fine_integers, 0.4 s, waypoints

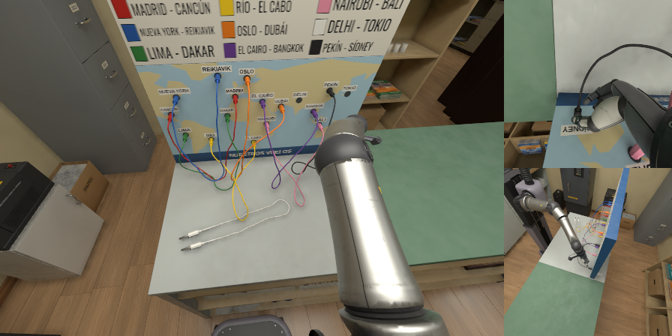R 676 -405 95, 74 -52 -41, -13 49 -86, 15, tips 13 20 104, 13 59 106, 6 37 62, -9 34 55. Base. Head -6 49. Camera 130 -10 609, 66 -6 -75, -10 -99 0
67591,-40459,9541,-6753,20986,-11336,1538,1296,1973,10441,1282,5882,10574,559,3658,6196,-859,3367,5504,0,0,0,-1001,8504

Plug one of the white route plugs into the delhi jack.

55683,-37644,9711,-2991,23770,-7151,1541,1311,1950,10439,1277,5905,10572,556,3644,6193,-858,3367,5514,3,5,0,-996,8503
